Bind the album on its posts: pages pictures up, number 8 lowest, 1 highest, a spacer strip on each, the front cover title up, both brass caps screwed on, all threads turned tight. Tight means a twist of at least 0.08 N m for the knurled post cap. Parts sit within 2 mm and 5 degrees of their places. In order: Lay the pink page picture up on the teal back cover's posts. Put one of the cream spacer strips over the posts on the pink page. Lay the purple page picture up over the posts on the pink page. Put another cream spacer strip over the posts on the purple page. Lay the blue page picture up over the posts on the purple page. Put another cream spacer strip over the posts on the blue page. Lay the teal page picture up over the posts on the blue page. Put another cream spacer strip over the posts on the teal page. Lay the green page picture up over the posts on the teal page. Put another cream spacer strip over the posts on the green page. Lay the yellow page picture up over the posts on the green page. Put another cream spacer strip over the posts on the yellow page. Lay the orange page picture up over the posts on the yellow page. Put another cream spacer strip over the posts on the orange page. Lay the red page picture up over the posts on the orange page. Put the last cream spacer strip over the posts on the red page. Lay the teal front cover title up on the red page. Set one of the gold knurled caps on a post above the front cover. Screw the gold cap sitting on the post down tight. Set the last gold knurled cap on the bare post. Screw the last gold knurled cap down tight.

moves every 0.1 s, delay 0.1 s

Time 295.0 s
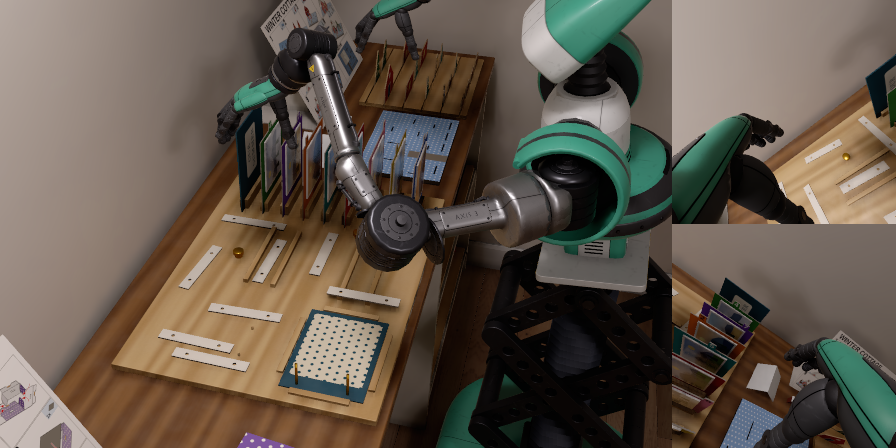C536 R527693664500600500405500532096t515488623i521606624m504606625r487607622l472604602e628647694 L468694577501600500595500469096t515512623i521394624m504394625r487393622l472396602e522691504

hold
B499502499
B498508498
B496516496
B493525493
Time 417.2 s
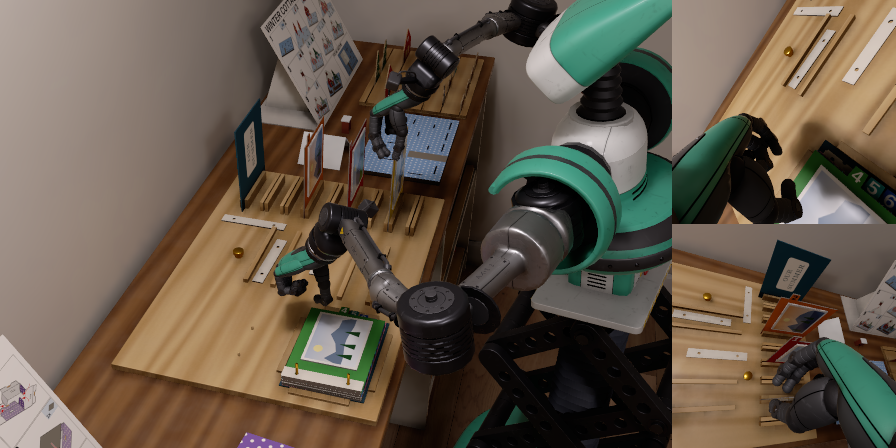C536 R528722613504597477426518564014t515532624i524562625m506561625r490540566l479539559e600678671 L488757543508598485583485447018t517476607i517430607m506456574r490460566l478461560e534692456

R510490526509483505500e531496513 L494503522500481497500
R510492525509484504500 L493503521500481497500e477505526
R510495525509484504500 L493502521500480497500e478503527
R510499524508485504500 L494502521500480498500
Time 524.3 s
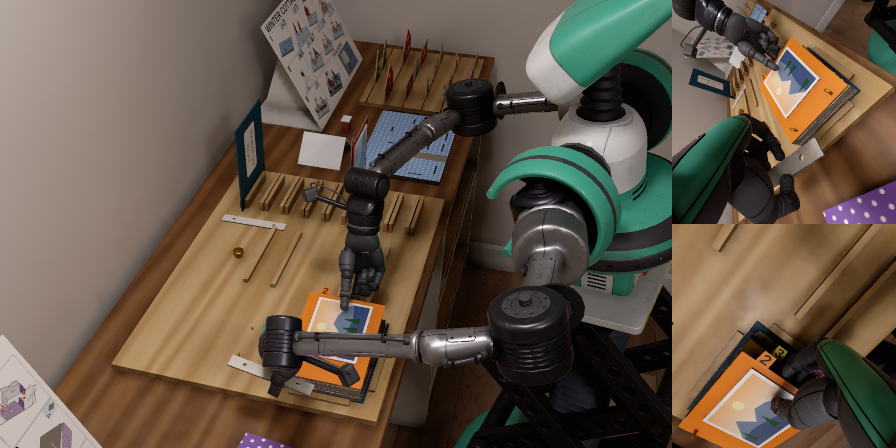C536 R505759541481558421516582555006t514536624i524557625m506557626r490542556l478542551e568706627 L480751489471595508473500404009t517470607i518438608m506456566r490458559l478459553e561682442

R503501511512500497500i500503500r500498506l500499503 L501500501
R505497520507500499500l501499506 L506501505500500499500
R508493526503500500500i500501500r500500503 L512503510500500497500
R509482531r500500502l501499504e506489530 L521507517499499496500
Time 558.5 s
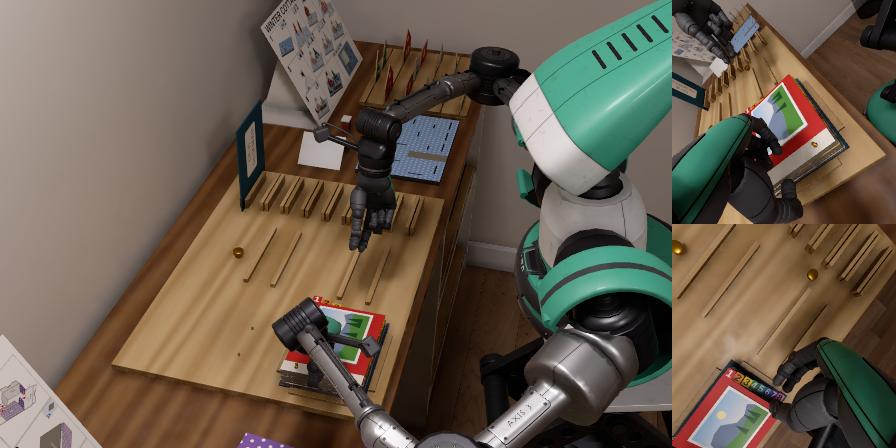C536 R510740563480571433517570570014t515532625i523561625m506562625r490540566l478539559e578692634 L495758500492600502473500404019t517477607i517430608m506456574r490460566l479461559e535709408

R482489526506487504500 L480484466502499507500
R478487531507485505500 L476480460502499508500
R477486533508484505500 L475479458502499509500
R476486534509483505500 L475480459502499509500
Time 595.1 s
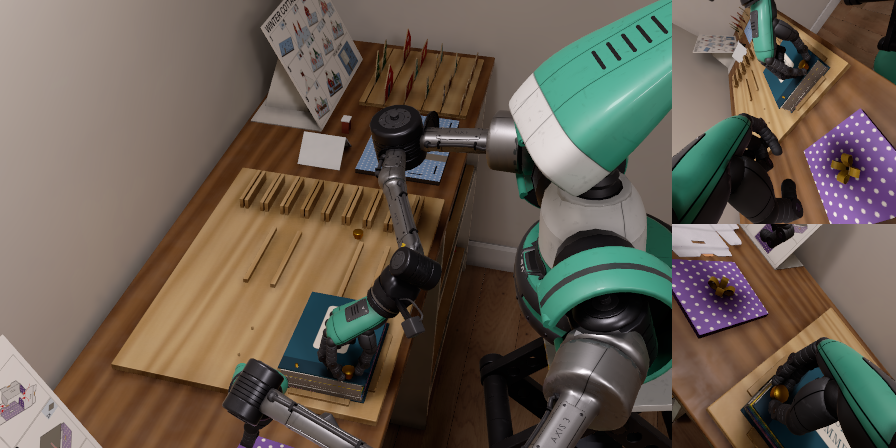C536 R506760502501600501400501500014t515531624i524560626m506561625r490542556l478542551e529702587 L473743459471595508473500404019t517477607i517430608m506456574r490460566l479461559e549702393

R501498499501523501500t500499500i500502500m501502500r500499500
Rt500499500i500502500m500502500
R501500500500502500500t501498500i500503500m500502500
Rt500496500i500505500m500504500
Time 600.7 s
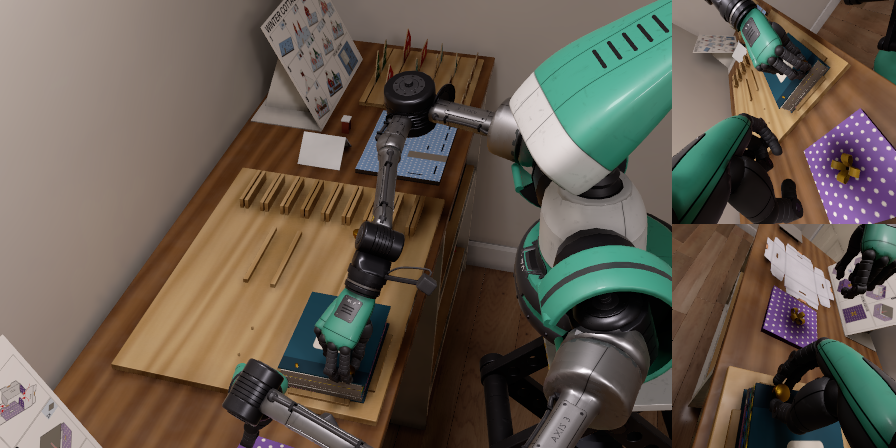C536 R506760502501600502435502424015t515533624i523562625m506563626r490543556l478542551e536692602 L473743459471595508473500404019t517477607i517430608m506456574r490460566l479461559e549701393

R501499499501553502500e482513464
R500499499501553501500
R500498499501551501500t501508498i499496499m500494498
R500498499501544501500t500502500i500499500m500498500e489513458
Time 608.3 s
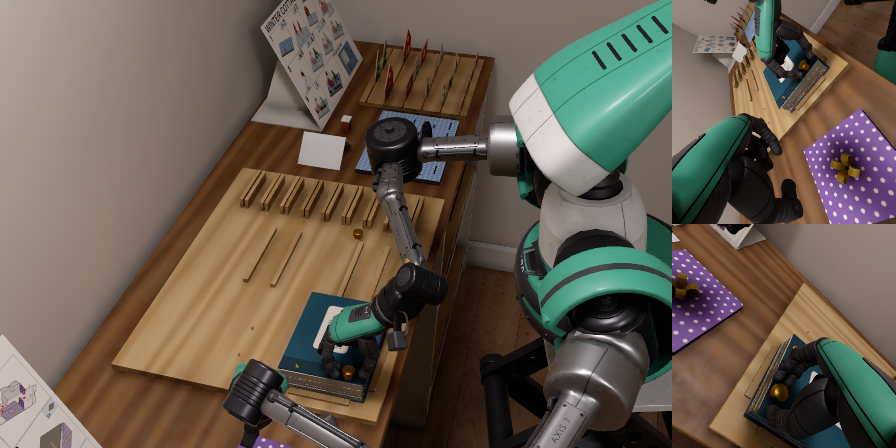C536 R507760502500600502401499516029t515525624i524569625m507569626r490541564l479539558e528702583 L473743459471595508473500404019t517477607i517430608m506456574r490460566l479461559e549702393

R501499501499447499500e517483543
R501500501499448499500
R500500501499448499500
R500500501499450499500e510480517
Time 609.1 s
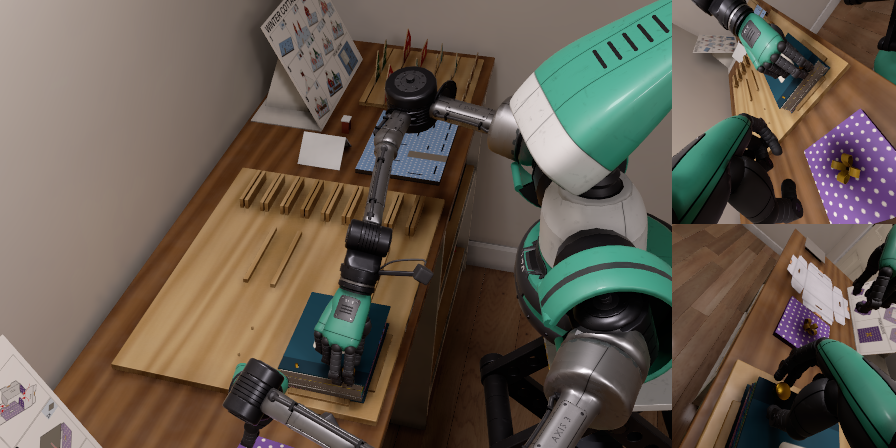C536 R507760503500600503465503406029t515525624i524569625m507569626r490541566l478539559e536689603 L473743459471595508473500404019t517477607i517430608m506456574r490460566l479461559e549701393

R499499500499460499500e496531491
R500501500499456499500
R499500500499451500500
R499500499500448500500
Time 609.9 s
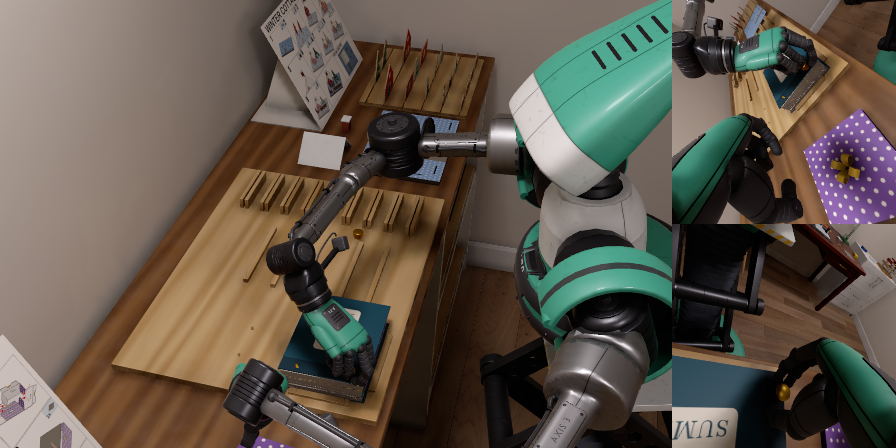C536 R506760503500600501582500443029t515525624i524569625m507569626r490541566l478539559e528702582 L473743459471595508473500404019t517477607i517430608m506456574r490460566l479461559e549701393

R500500500501447500500
R500500500501454500500t500504500i499495500m500495500
R499499500501463501500t500503500i499495500m500501500e499492471
R499499500501477501500t500503500i500495500
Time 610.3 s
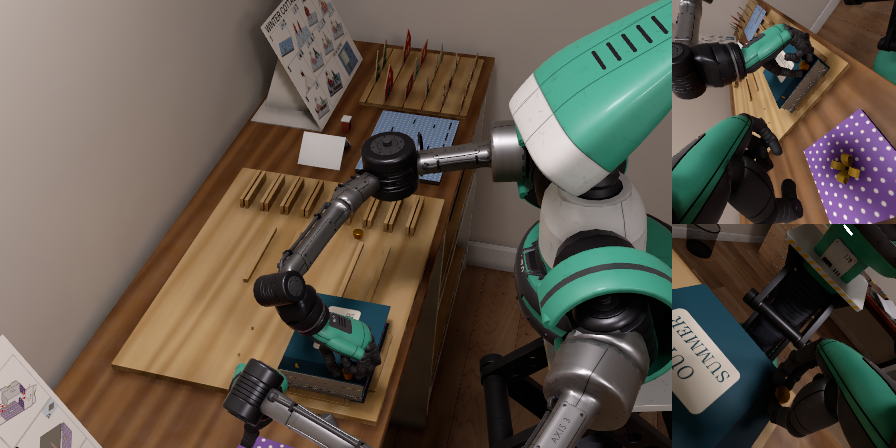C536 R506760503501600501599499512019t515529624i524564625m507563625r490541566l478539559e525701564 L473743459471595508473500404019t517477607i517430608m506456574r490460566l479461559e549702393

R499500500501490501500t500498500i500495500
R500501501t500502499i500498499m500497499
Rt500505499i499498499m499496500r500500498l501500498
R500500500500501500500r500500497
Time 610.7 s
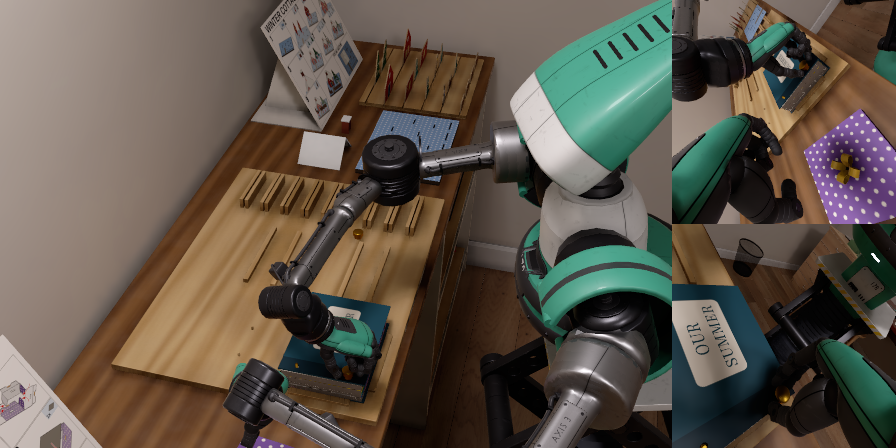C536 R506760503500600502595499532018t515529624i524560626m507564625r490541566l478539559e525699559 L473743459471595508473500404019t517477607i517430608m506456574r490460566l479461559e549701393

R500499500500510500500t500505499i499497499m500497499r500500497l501500497
R500500500500523501500t500506498m500496498r500500497
R501500500500537501500t501507498i499496498r500500497l500500498e501504528
R501500501500546501500t501508498m500495498r500500497l500500498
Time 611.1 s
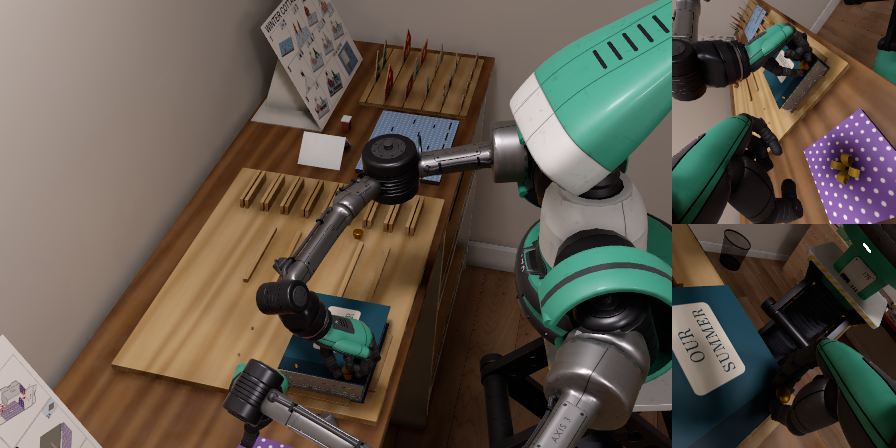C536 R506760503500600502598500518015t515531624i523560625m506563625r490540562l479539556e525700562 L473743459471595508473500404019t517477607i517430608m506456574r490460566l479461559e549701393

R501500501499551501500i500496499m500494498r500500497l500501498
R501499500499553501500t501509498i500495499r500501497l501501498e509504550
R501499500499553500500t501511498m500493498l500501498
R501499500500553500500t501511497r500501498l500501498e515496547
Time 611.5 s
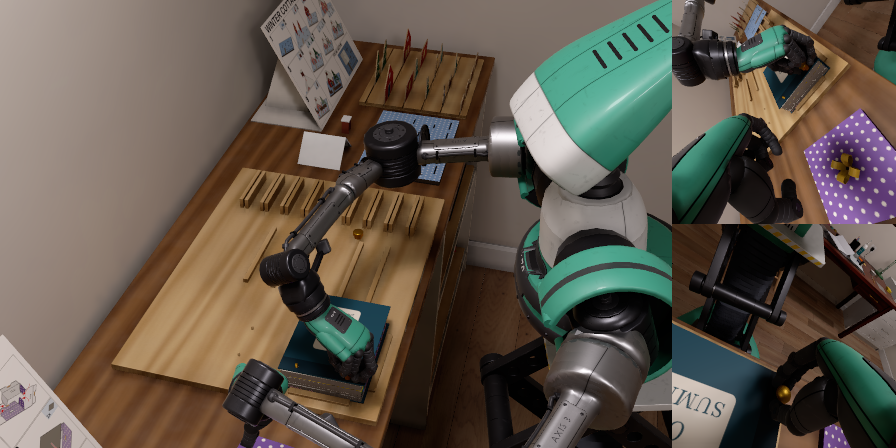C536 R506760503499600502587502451014t515531624i524559625m506563625r490541559l479540554e527702580 L473743459471595508473500404019t517477607i517430608m506456574r490460566l479461559e549701393

R501500500500553501500
R501500500500553501500r500501499l500501499
R502499500499549501500e514484531
R501499500499545501500
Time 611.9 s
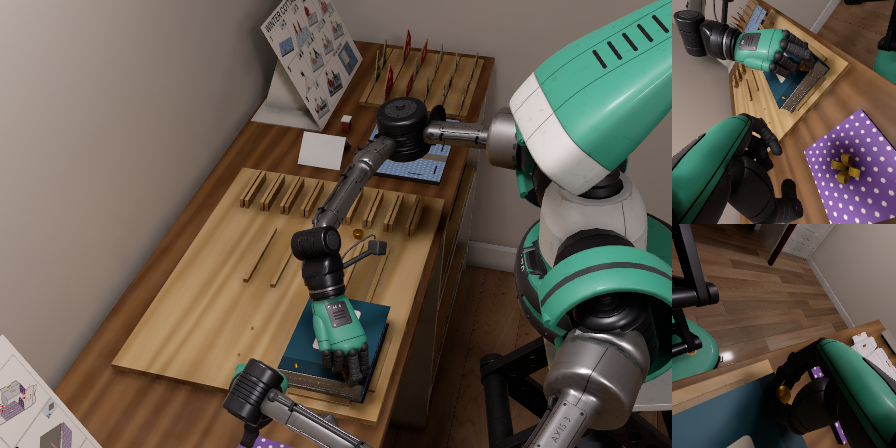C536 R506760503500600503529503404014t514532624i524559625m507563625r490542557l478541552e533700597 L473743459471595508473500404019t517477607i517430608m506456574r490460566l479461559e549701393

R501500499500542501500t503510497m499492497r499501499e507485514
R502500499500541501500
R502499500500541501500
R502499500501543501500
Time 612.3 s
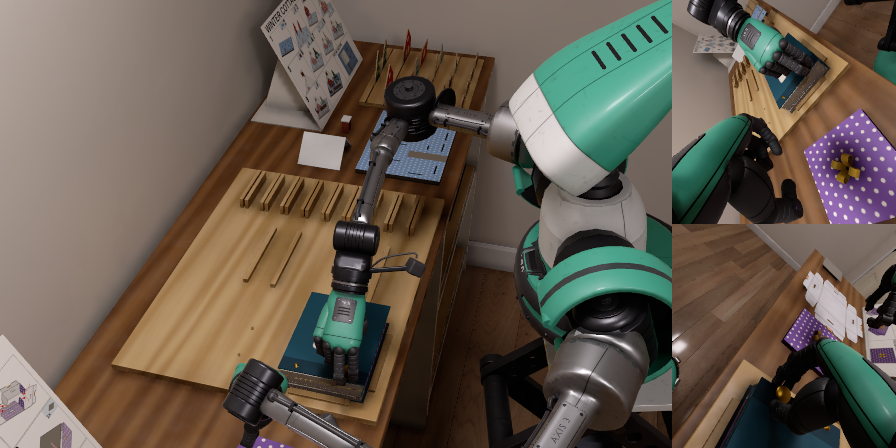C536 R507760502500600502468502405014t515532624i524559625m506563625r490543556l478542551e537694604 L473743459471595508473500404019t517477607i517430608m506456574r490460566l479461559e549701393

R500500499501547501500
R500499499501551501500
R500499499501553501500
R500499499501553502500
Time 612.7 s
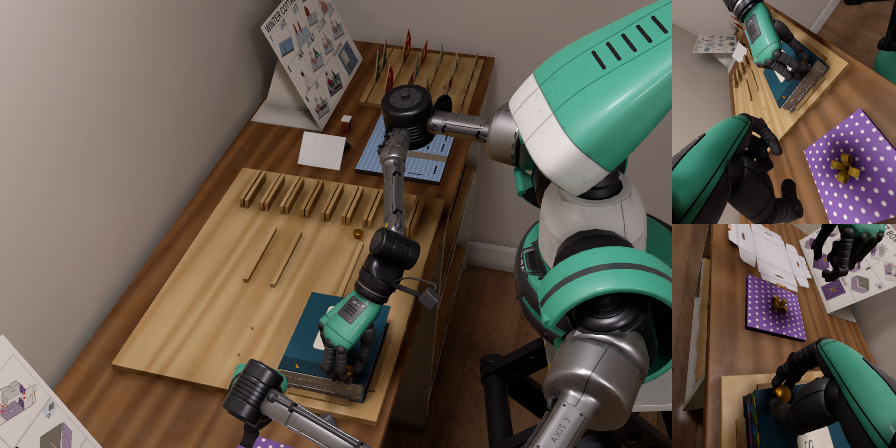C536 R507760502501600502417502444014t516533624i524559625m506563626r490543556l478542551e534698600 L473743459471595508473500404019t517477607i517430608m506456574r490460566l479461559e549702393

R499499500501553502500t500509497e484515454
R499499500501548501500t500504499i499498499m500496498
R500498500501540501500t500501500i500501500m500501500e491508461
R501498500501526500500t500499500
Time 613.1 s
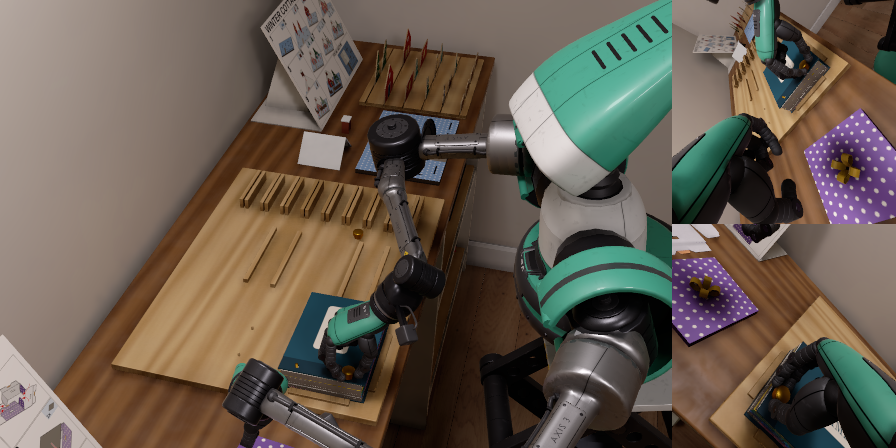C536 R506760501500600501401500513014t516532624i524559625m506563625r490543556l478542551e529705583 L473743459471595508473500404019t517477607i517430608m506456574r490460566l479461559e549701393

R501499500501512500500t501499500i500502500m500501500e496497487
R501500501501503500500t501498500i500502500m500502500
R500500501t500497500i500503500m500503500
Rt499496500i500508500m500504500r500498503l500500502
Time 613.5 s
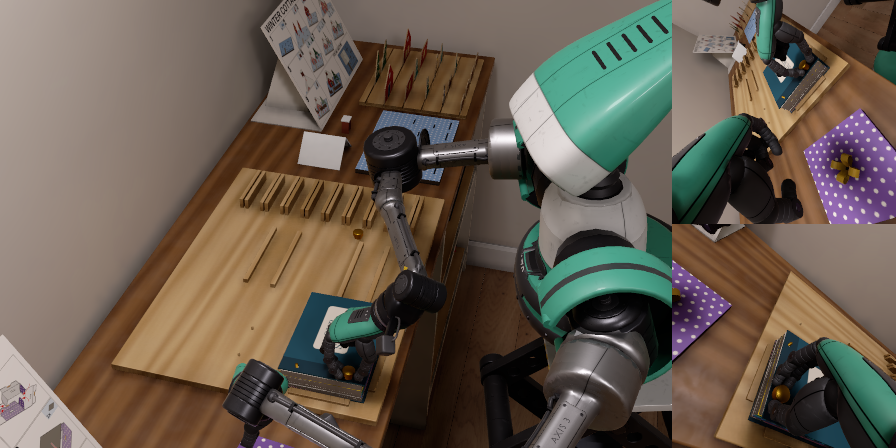C536 R506760501500600501407499537018t516530624i524562625m506566626r490543556l478542551e527705577 L473744459471595508473500404019t517477607i517430608m506456574r490460566l479461559e549702393

Rt499496500r500498506l501498505
Ri500504500m500501499r500500505l500499503
R501500500500492500500r500500503l501498504
R501500501500480500500r500500502
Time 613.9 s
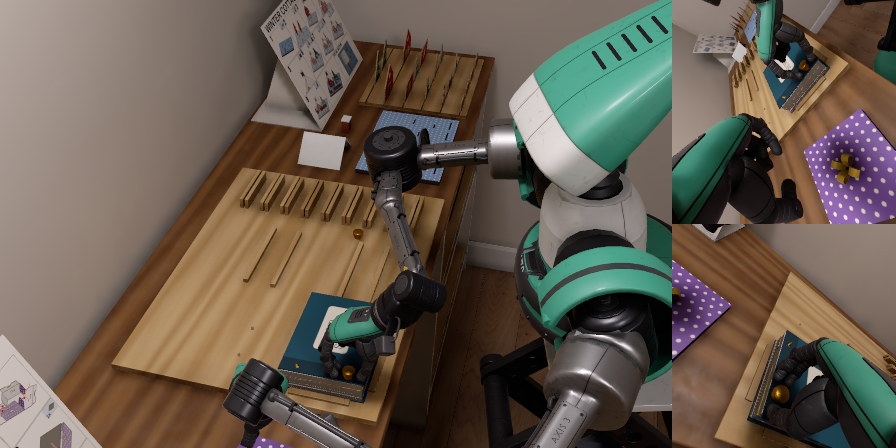C536 R506760502500600502407499536028t515526624i524569625m506569626r490541561l478540555e527705577 L473743459471595508473500404019t517477607i517430608m506456574r490460566l479461559e549702393

R501500502500466499500r500500502l501499503
R501499502500455499500r500500502l500500502e511484541
R502499502499449499500r500500502l500500502
R502499502499448499500e518484543
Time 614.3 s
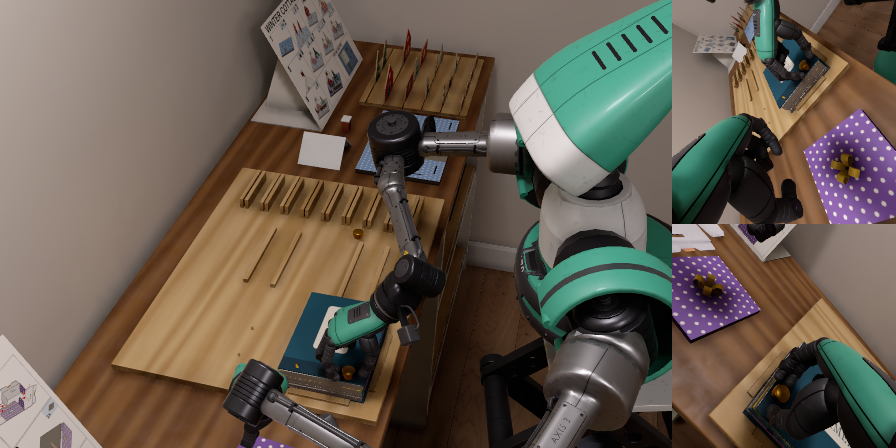C536 R506760502500600503400500494029t515525624i524569625m506569625r490541564l479539558e529701588 L473743459471595508473500404019t517477607i517430608m506456574r490460566l479461559e549701393

R501501501499448499500r500499501
R500500501499448499500r500499501
R500500501499451499500e508478515
R499499501499457499500t500499500
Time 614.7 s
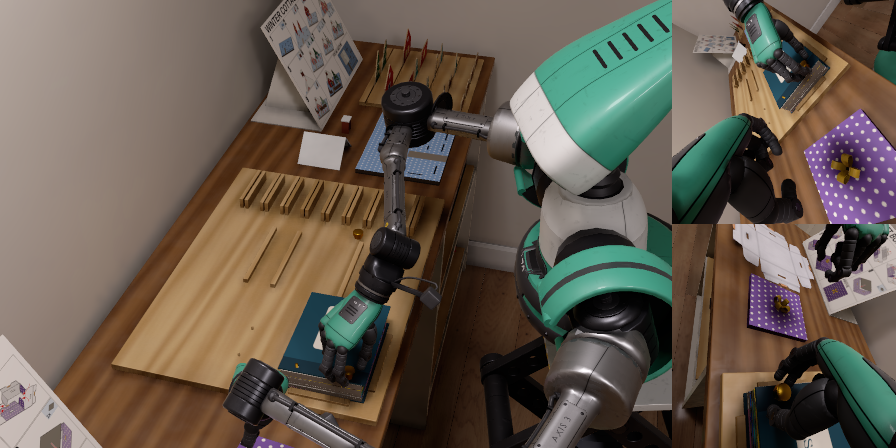C536 R507760502500600503431502428029t515525624i524569625m506569625r490540566l478539560e536695602 L473743459471595508473500404019t517477607i517430608m506456574r490460566l479461559e549701393

R498498500499460499500
R498499500498461499500
R498499500499460499500
R498500500499458500500
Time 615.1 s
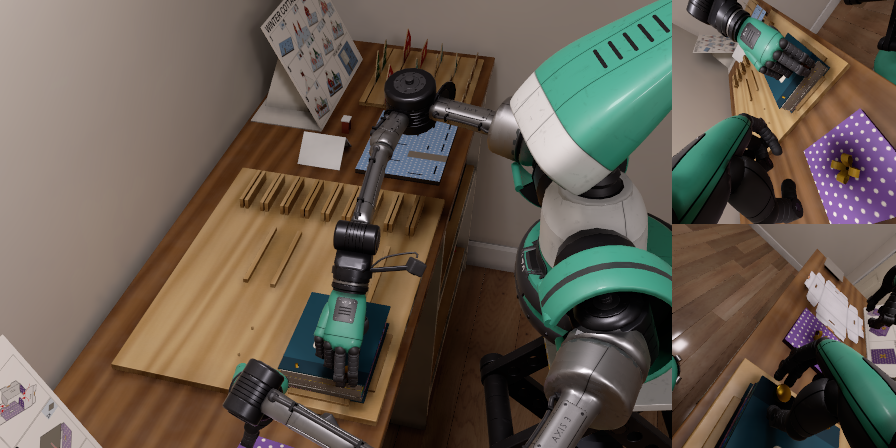C536 R507760503500600503483503402029t515525624i524569625m506569625r490540566l479539560e536691603 L473743459471595508473500404019t517477607i517430608m506456574r490460566l479461559e549701393

R499499500499453499500
R500500500500449499500
R500500499500447499500
R500500499500447500500e483506454
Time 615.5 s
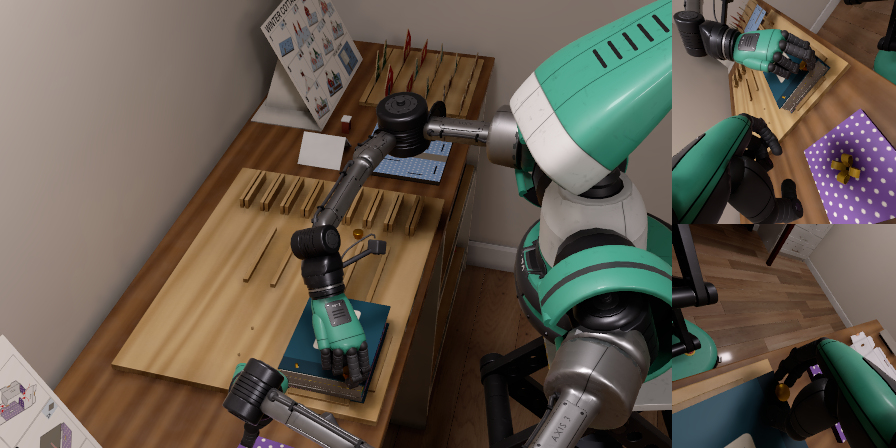C536 R506760503500600502546502411029t515524624i524569625m506569625r490540566l479539560e532699594 L473743459471595508473500404019t517477607i517430608m506456574r490460566l479461559e549701393

R499500499500447500500
R499499500500447500500t500503500i499496500m500497500e488497450
R500499500501447500500t500504500i499495500m500496500
R500499500501449500500i500495500m500496500
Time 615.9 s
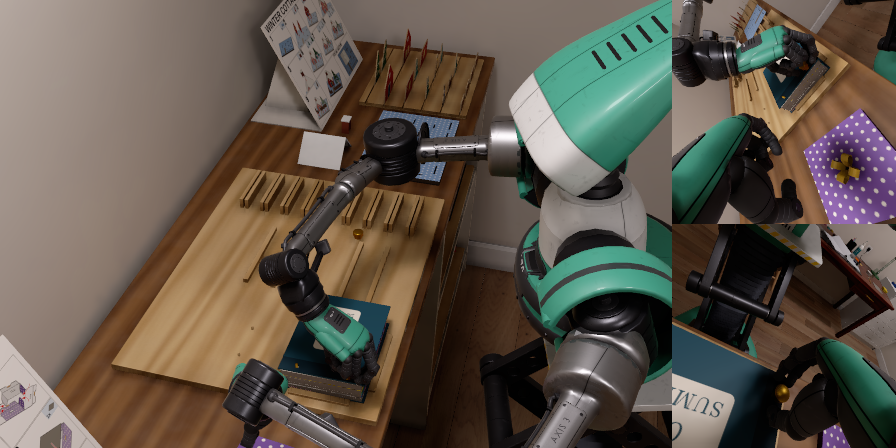C536 R506760502500600501594500467028t515525624i524568625m506568625r490540566l479539560e526701575 L473743459471595508473500404019t517477607i517430608m506456574r490460566l479461559e549701393

R500500500501457500500t500503500i500495500m500496500e497493463
R499500500501468500500t500503500i500495500m500496500
R499500500501482501500t500503500i500495500m500496500
Rt500499500i500499500m500496500
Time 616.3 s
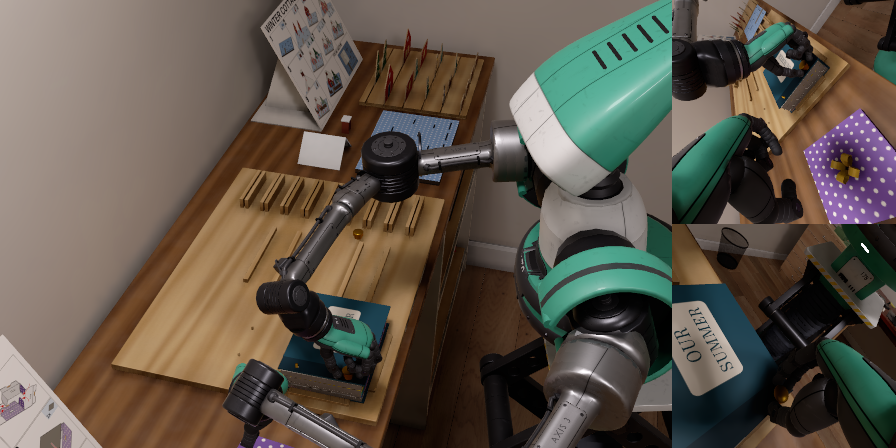C536 R506760502501600501596499527018t515529624i524562626m506563625r490540566l479539560e525699560 L473743459471595508473500404019t517477607i517430608m506456574r490460566l479461559e549701393

Rt500504499i499497499m500499499
Rt500512497i499493498m500496498r500500497l500500498
R499500500501503500500t501514496i499493497m500495497l501500497
R500500501501510500500i499492498m500494498r500500497
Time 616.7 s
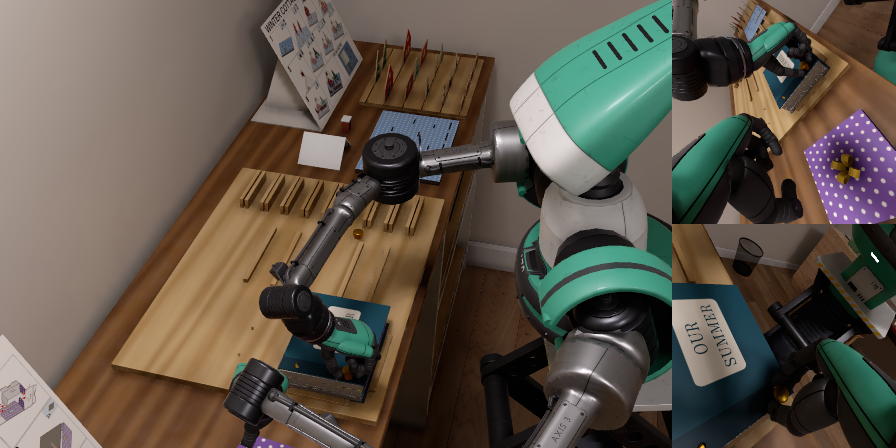C536 R506760502500600501595499532015t516531624i524561626m506562625r490540565l478539559e525698559 L473743459471595508473500404019t517477607i517430608m506456574r490460566l479461559e549701393

R500500501500518501500r500500497l501501497
R500500501500526501500i498492498
R500500500500529500500m499493497r500500497l500500498e501502522
R500500500499526500500t503513496r500501497l500500498
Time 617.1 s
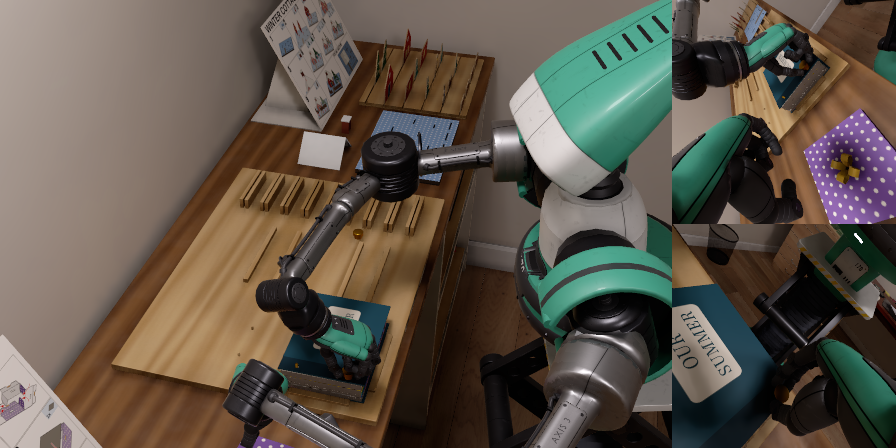C536 R506760502500600502600500510014t514531624i524560626m507562625r490540561l479540555e525700564 L473743459471595508473500404019t517477607i517430608m506456574r490460566l479461559e549701393

R500500500499520501500t505515496i499492497m499492497l500500498
R501500500500511500500t506517495i498491497m500491497r500501498l500501498
R501500499500504500500t507518494i498491496m500490496r500501498l500501498
hold
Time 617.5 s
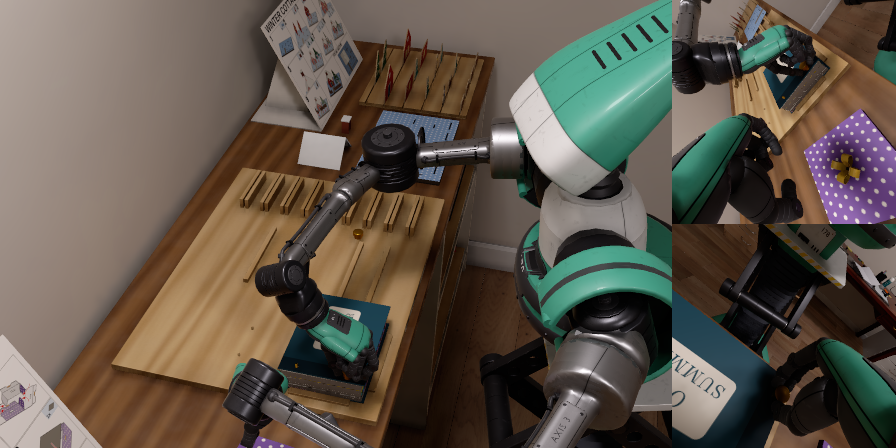C536 R506760503500600502598501481014t512531624i524559625m506562625r490541558l478540553e525700571 L473743459471595508473500404019t517477607i517430608m506456574r490460566l479461559e549701393

R500500500r500501499l500501499
Rt507519494i498491497r500501499
R500499500500503500500
R500499500500512500500
R500500500500520500500t508519494r499501499
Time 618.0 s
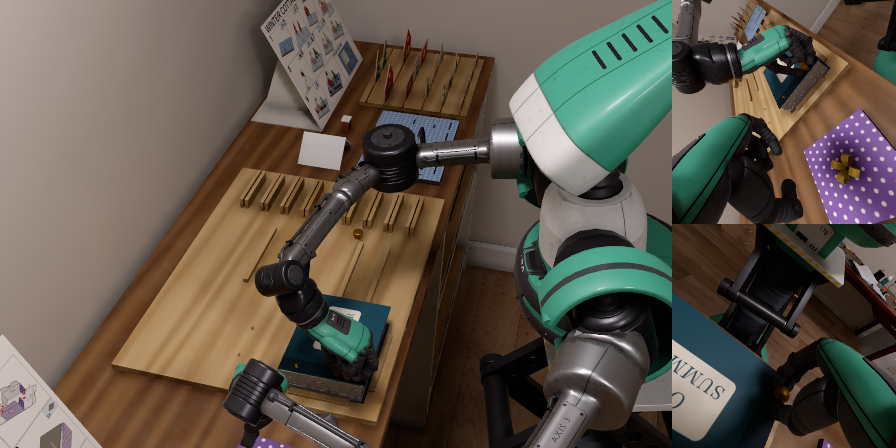C536 R506760502500600502598501479013t513532624i524559625m507561625r490542556l478542551e525700571 L473743459471595508473500404019t517477607i517430608m506456574r490460566l479461559e549701393

R501500500500524500500e504499522
R501499500500522501500
R500499500500513501500t509519494m499490496
hold
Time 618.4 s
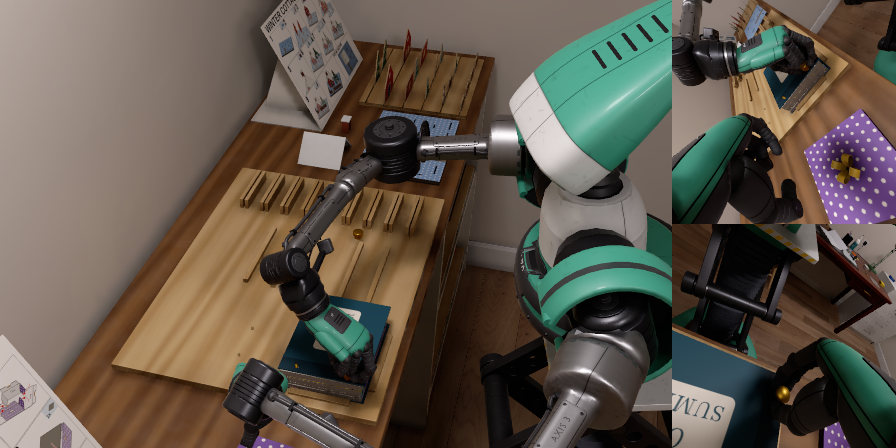C536 R506760503500600502587501452013t513532624i524558625m507562625r489543556l478542551e527700579 L473743459471595508473500404019t517477607i517430608m506456574r490460566l479461559e549701393

hold
hold
R500500500500508500500
R501500500500516500500t509519493
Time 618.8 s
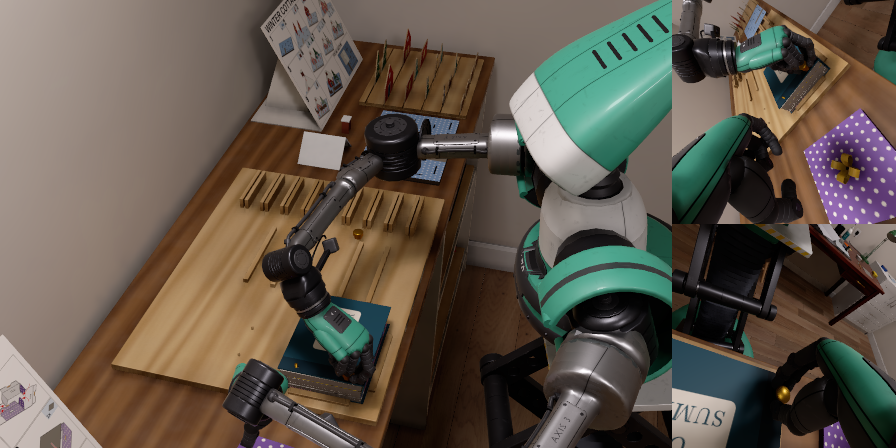C536 R506760502500600502586501449013t514532624i524558625m506562625r489543556l478542551e527700580 L473743459471595508473500404019t517477607i517430608m506456574r490460566l479461559e549701393

R501500500500523500500
R500499499500526501500
R499499499499525501500t501516495m499488495e507496522
R498499499499520501500t495510497m499487494
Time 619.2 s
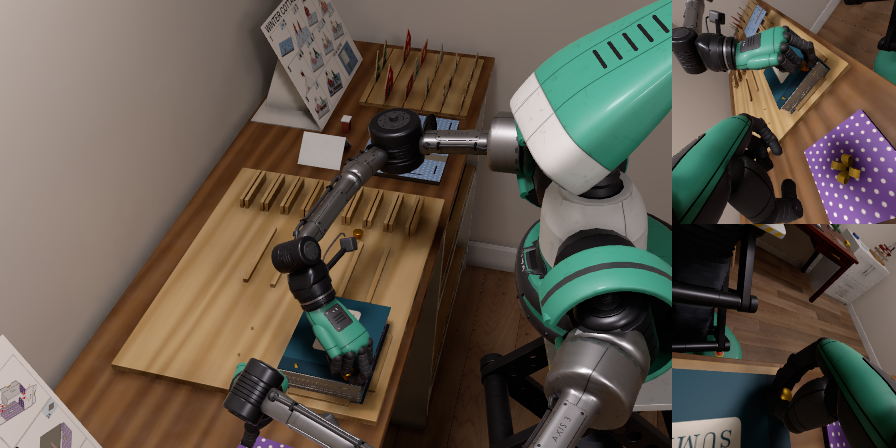C536 R507760503500600503568502426004t524538622i523554624m506561625r489543556l478542551e529701587 L473743459471595508473500404019t517477607i517430608m506456574r490460566l479461559e549701393

R497499499500512500500t493509497i499495498m500491496
R497499499500505500500t495509497i499496499
Rt494502499i500501500m500495498r500499502l500499501
R496500500t492491502i501509501m499503500r501498506l501497503
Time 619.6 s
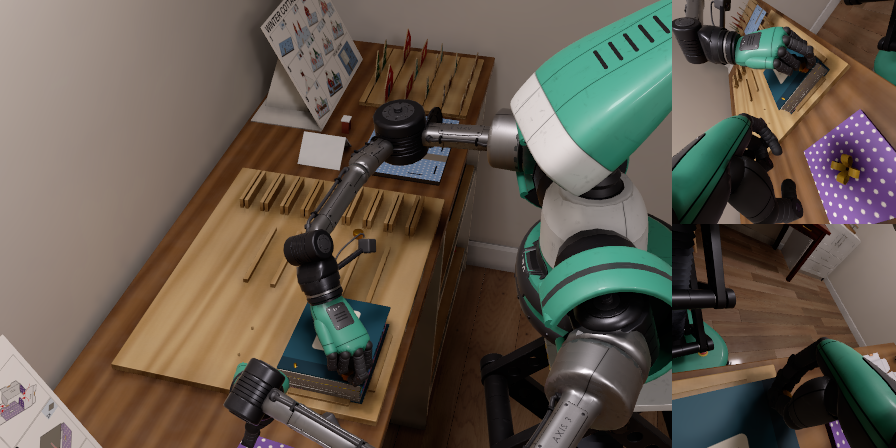C536 R507760502501600502553501415000t524542621i522553623m507560625r489543556l478542551e531700592 L473743459471595508473500404019t517477607i517430608m506456574r490460566l479461559e549701393

Rt491484503i501513501m500508500r500499506l501498507
Rt491482503i501513501m500508500r500498505l501499506
Rt489482503m500506501r500498504
Rt495492501i500503501m500502501r500499503l500500502
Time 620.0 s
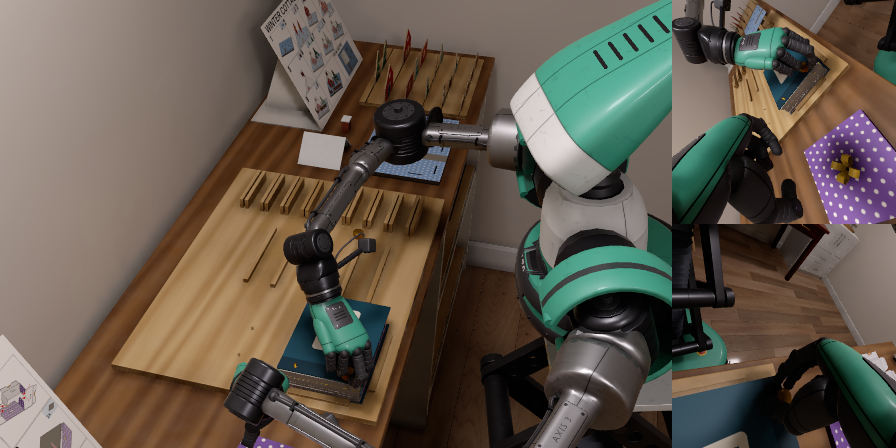C536 R506760502500600502552501415022t518529624i523566625m507567625r490541562l479539557e531700592 L473743459471595508473500404019t517477607i517430608m506456574r490460566l479461559e549701393

Rt499499500
Rt502503500r500501501
Rr500501501
hold
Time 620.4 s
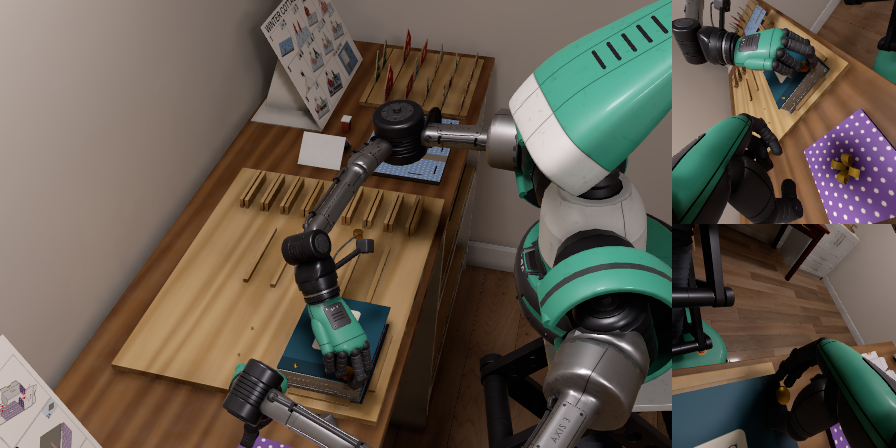C536 R506760502500600502552501415031t514523625i523569626m507569626r490540565l478539559e531700592 L473743459471595508473500404019t517477607i517430608m506456574r490460566l479461559e549701393

hold
R500496500t500498500i500502500m500502500
R501491500i500503500
R501484501
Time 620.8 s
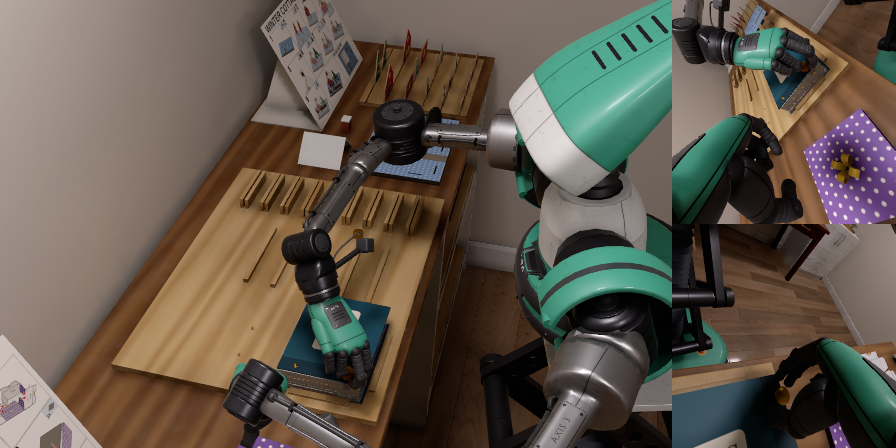C536 R506759502500600502553501415031t515524625i523570626m507570626r490540566l478539559e531700592 L473743459471595508473500404019t517477607i517430608m506456574r490460566l479461559e549701393

R501480502500501500500
R500481508500504500500
R500486516500508500500e508489519
R501493526500513500500
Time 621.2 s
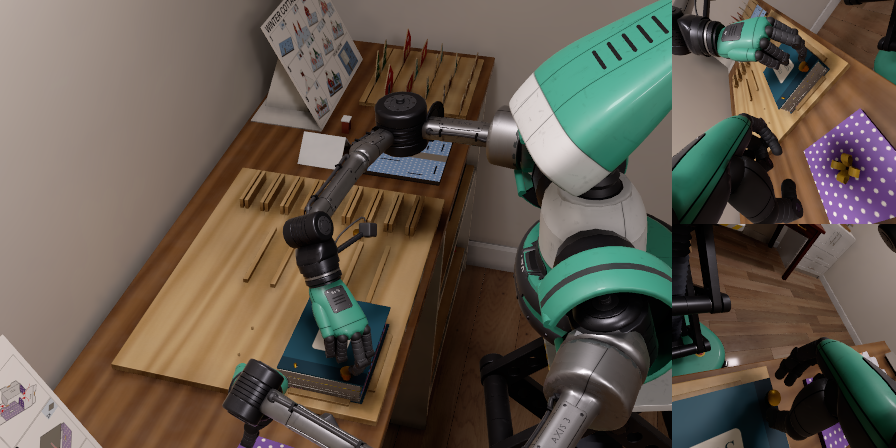C536 R506752504500600502549502413034t515523625i523572626m507571626r490540566l478539559e531697594 L473743459471595508473500404019t517477607i517430608m506456574r490460566l479461559e549701393

R502499533500516500500
R502502538500518500500
R502503539500519500500
R502504538500519500500e532495535
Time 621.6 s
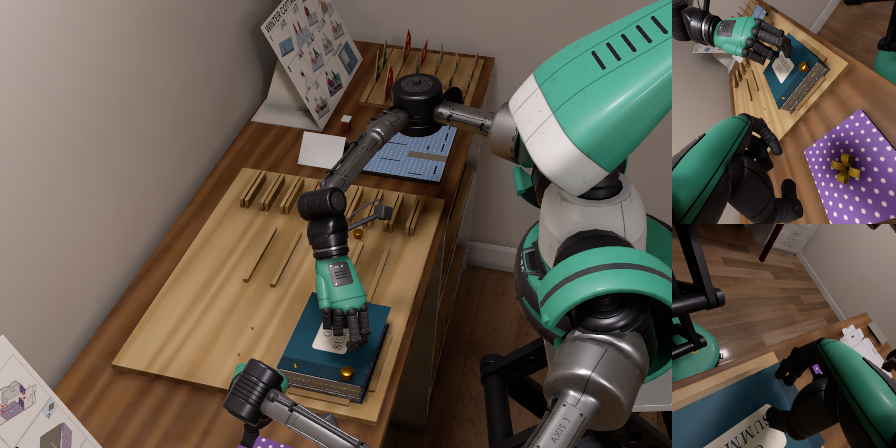C536 R507752518500600502528502404034t515522625i523572626m507571626r490540566l478539559e540695608 L473743459471595508473500404019t517477607i517430608m506456574r490460566l479461559e549702393

R503504538500519500500
R502503538500519500500
R502504538500519500500
R502504538501519500500
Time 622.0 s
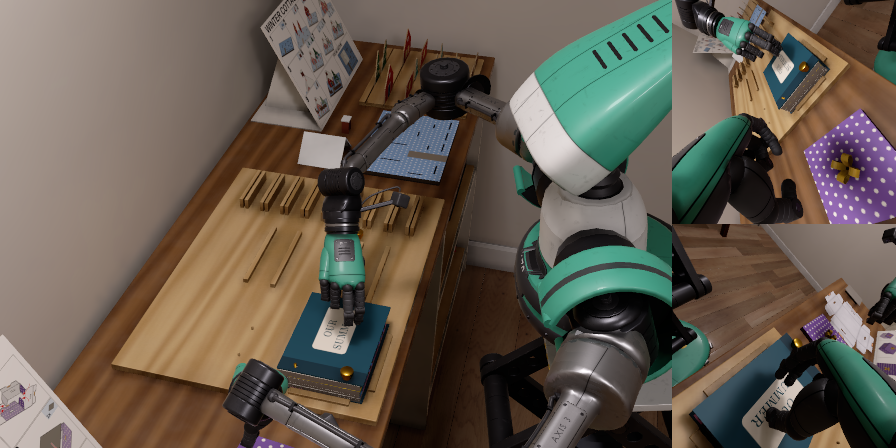C536 R508753534500600501500501400034t515522625i523572626m507571626r490541566l478539559e554693622 L473743459471595508473500404019t517477607i517430608m506456574r490460566l479461559e549701393

R502503539501519500500
R501503538500519500500
R502503538500519501500
R502503538500519501500
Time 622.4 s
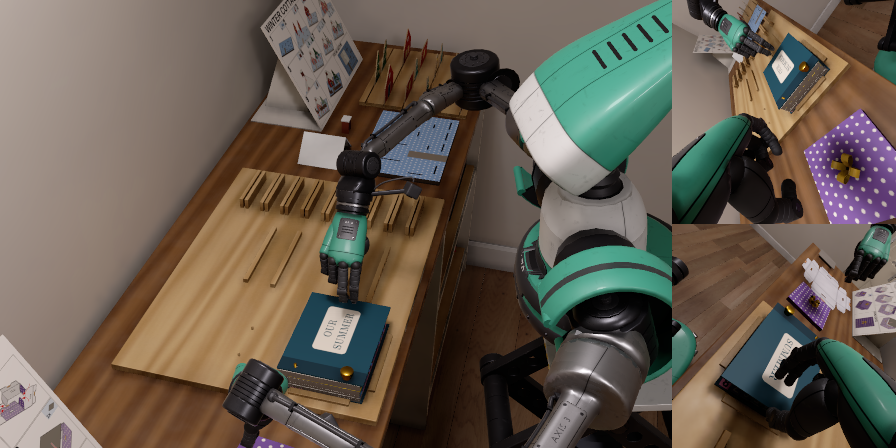C536 R508755550500600501473501404034t515522625i523572626m507571626r490541566l478539559e569693631 L473743459471595508473500404019t517477607i517430608m506456574r490460566l479461559e549701393

R502503538500519500500
R501503538500518500500
R501504538501519500500
R502504538501519500500
